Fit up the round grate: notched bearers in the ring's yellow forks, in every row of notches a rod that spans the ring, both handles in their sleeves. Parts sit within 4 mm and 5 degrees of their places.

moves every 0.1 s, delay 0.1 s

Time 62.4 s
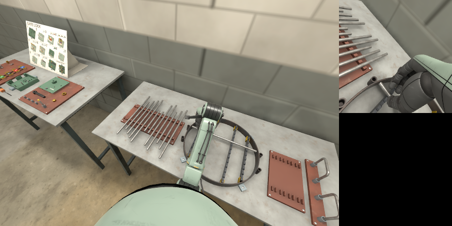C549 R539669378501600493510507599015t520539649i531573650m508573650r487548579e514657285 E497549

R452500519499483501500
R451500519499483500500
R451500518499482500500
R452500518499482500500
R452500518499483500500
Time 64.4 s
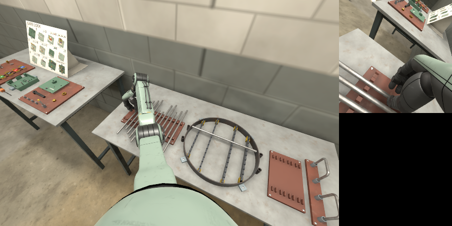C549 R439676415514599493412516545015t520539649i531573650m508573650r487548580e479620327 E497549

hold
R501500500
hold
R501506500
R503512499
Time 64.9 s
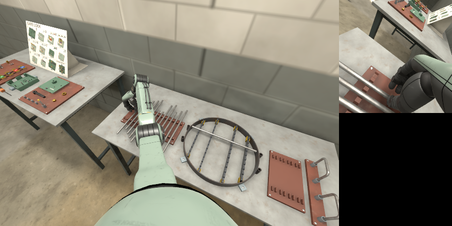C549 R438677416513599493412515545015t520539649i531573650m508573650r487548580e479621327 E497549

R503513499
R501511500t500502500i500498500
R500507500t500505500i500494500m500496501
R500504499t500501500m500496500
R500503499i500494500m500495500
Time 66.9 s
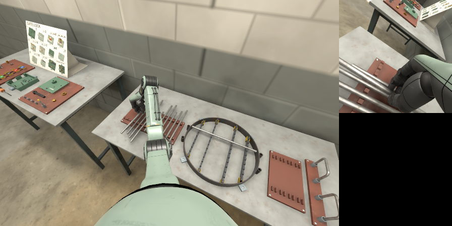C549 R455671406512599493418514555006t519543648i531567650m508568650r487550569e488636316 E497549

R544498474500518500500r500501499
R546499473500518500500
R546499472501518500500
R545500472501518500500
R545500473500518500500
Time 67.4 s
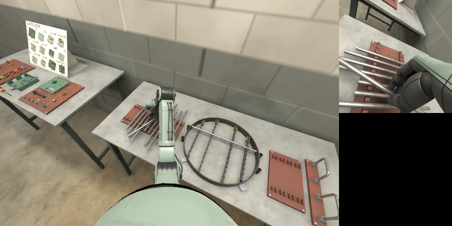C549 R479670391508599492440511580006t519543648i531567650m508568650r486551568e497650299 E497549

R545499473500518500500
R546499473500519500500
R546500473500519500500
R546500472500518500500
R545499472501518500500
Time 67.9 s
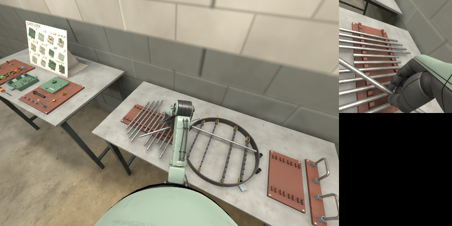C549 R504670376504600492472509595006t519543648i531567650m508568650r486551568e504658283 E497549

R546499473501518499500
R546499473500518499500
R546499473500519500500
R546500473501519500500
R545500472501518500500
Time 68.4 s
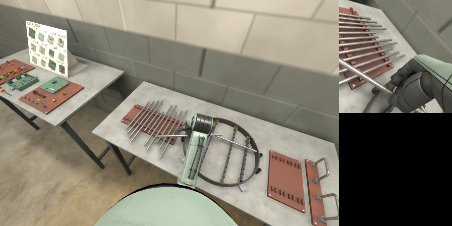C549 R529670361500600493506507600006t519543648i531567650m508568650r486551568e508663270 E497549

R545500472501518500500
R546501473500518499500
R545503474500516499500
R542507475500512500500
R532510481500507500500
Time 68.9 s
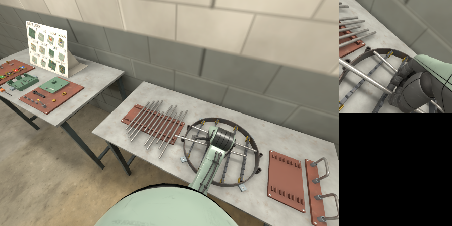C549 R554672346498600496538505592006t519543648i531567650m508568650r486551568e510664261 E497549

R520512488500503499500
R510509494
hold
hold
hold
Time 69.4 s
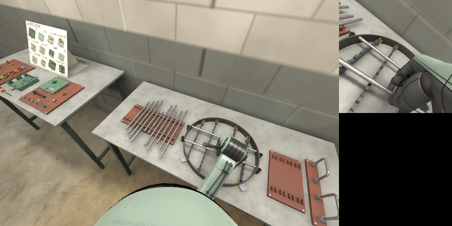C549 R564677340497600496544505590006t519543648i531567650m508568650r486551568e510665258 E497549

R500499500500502499500
R500498500499504499500
R500498500499504499500
R500499500500503499500
R500502499
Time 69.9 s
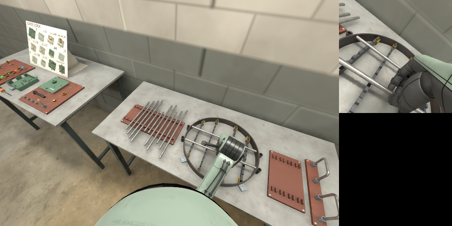C549 R564676340499600495548505587006t519543648i531567650m508568650r486551568e510665258 E497549

R500505499
R500507500
R500508500
R500507500
R500506500t504525491
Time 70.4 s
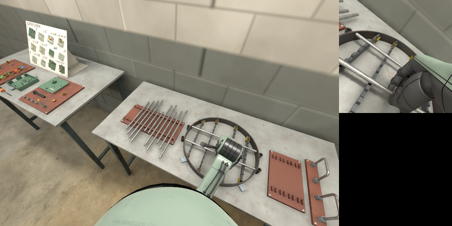C549 R564680340499600495549505587006t519543648i531567650m508568650r486551568e508665256 E497549

hold
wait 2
Rt503519493i498490496m499491496
Rt501506498i499496499m500497499
R500499500t500499500i500501500m500501500
R500498500
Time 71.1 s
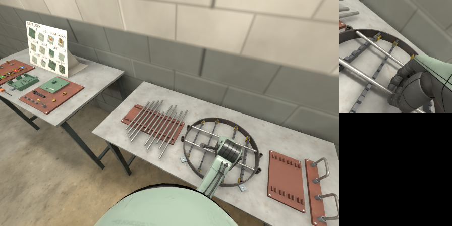C549 R564681340499600495549505587007t519542649i531568651m508569650r486551568e508665255 E497549

R499492500i500501500m500501500
R498484501t500500499i500501500m500501500
R488478507500499500500t500497500i500504500m500503500r500499502
R477476514499497500500t500497500i500505500m500503500r500498506
R467481521499492500500r500499506
